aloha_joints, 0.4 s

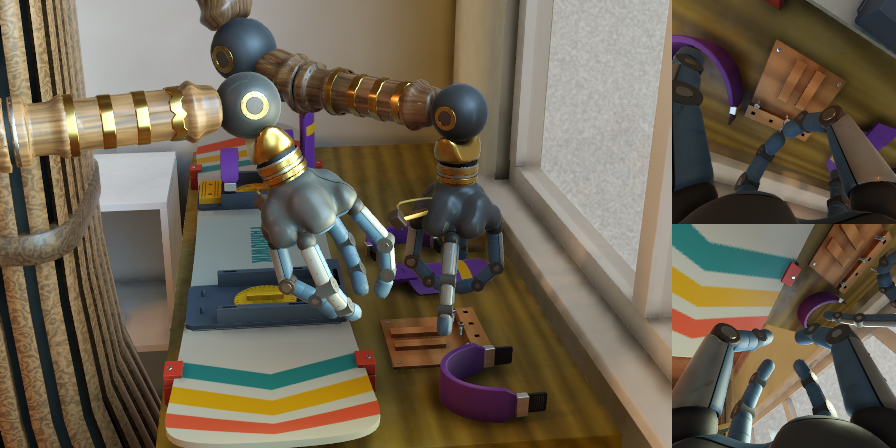R joints -27 -43 17 133 -2 -67 31, 375 -319 187, 46 -12 -88, 86 -21 47, 51, tips 0 -35 179, 35 0 179, 0 35 179, -35 0 179. L joints -27 19 -16 73 5 -90 26, 546 -133 93, 1 -1 -100, -96 29 -1, 3, tips 0 11 163, 132 0 168, 0 -11 163, -132 0 168. Torso joints 576. Base. Camera 264 -1424 743, 7 92 -38, 100 -8 -1
[-0.477, 0.324, -0.282, 1.274, 0.087, -1.573, 0.454, 0.02, 0.000, 0.011, 0.163, 0.132, 0.000, 0.168, 0.000, -0.011, 0.163, -0.132, 0.000, 0.168, -0.463, -0.745, 0.304, 2.318, -0.043, -1.166, 0.533, 0.26, 0.000, -0.035, 0.179, 0.035, 0.000, 0.179, 0.000, 0.035, 0.179, -0.035, 0.000, 0.179, 0.576, 0.000, 0.000, 0.000]

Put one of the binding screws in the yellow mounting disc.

[-0.485, 0.128, -0.288, 1.576, 0.038, -1.698, 0.574, 0.00, 0.000, 0.009, 0.161, 0.132, 0.000, 0.168, 0.000, -0.007, 0.160, -0.132, 0.000, 0.169, -0.463, -0.744, 0.304, 2.317, -0.044, -1.167, 0.533, 0.26, 0.000, -0.035, 0.179, 0.035, 0.000, 0.179, 0.000, 0.035, 0.179, -0.036, 0.000, 0.179, 0.576, 0.000, 0.000, 0.000]
